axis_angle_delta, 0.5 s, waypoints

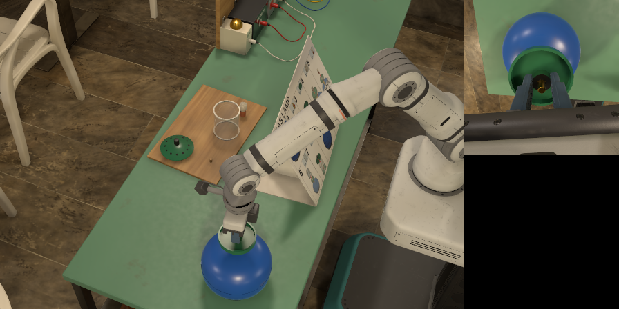R 485 442 204, 0 0 -100, 15 -99 0, 24. Base. Camera 227 1174 1414, 23 -60 -76, -93 -37 1

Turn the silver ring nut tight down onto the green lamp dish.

position: 0.0 0.0 0.1; rotation: 0.01 0.00 -1.00 64.2; gripper: 1.4
base: 0.0 0.0 0.0
